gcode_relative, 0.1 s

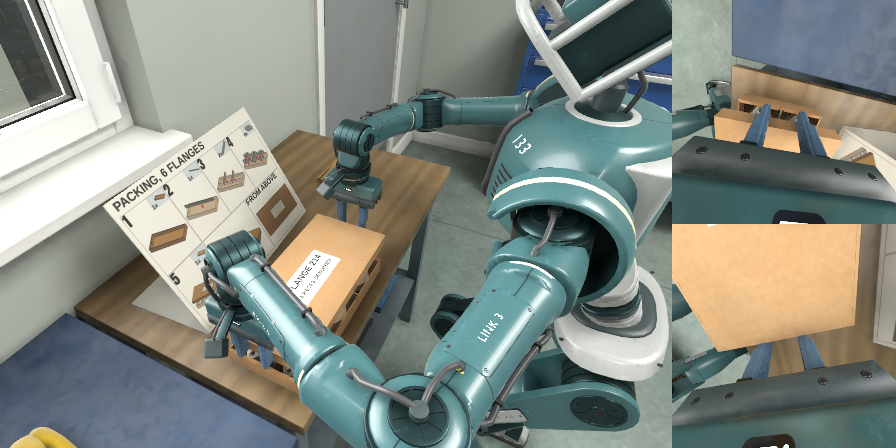R 406 54 93, -1 0 -100, 100 1 -1, 36. L 402 419 92, 0 0 -100, 100 1 0, 36. Base. Camera 108 710 679, 36 -69 -63, -89 -46 0

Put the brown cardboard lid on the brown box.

T1 G91 G1 X-0.9 Y0.4 Z-7.5 A-0.4 B-0.5 C-0.1 S35.7
T2 G91 G1 X-0.9 Y0.6 Z-9.1 A-0.1 B-0.3 C0.0 S36.3
